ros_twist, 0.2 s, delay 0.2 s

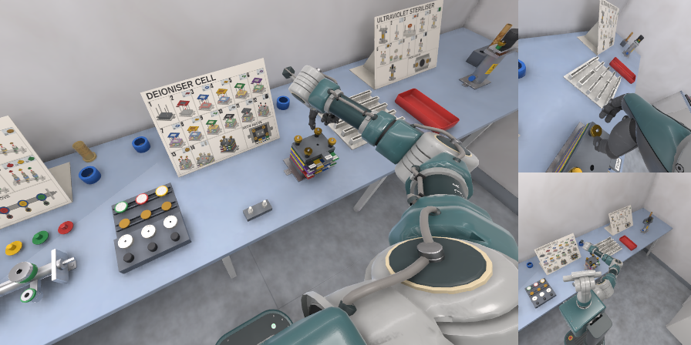R 547 -477 162, 2 -1 -100, 10 -100 1, 35, tips 15 22 124, 24 72 125, 7 72 125, -10 40 65, -21 39 59. Base. Head -27 55. Camera 118 -38 715, 51 -26 -82, -45 -89 0

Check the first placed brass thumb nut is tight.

twist: {linear: {x: 0.000, y: 0.034, z: 0.010}, angular: {x: 0.00, y: 0.00, z: 0.75}}
gripper: {position: 0.035}
thumb: {thumb_x: 0.000, thumb_y: 0.000, thumb_z: 0.000}
index: {index_x: 0.000, index_y: 0.000, index_z: 0.000}
middle: {middle_x: 0.000, middle_y: 0.000, middle_z: 0.000}
ring: {ring_x: 0.000, ring_y: 0.000, ring_z: 0.000}
little: {little_x: 0.000, little_y: 0.000, little_z: 0.000}
cmd_vel: {linear: {x: 0.000, y: 0.000}, angular: {z: 0.00}}
head: {pan: 0.00, tilt: 0.00}
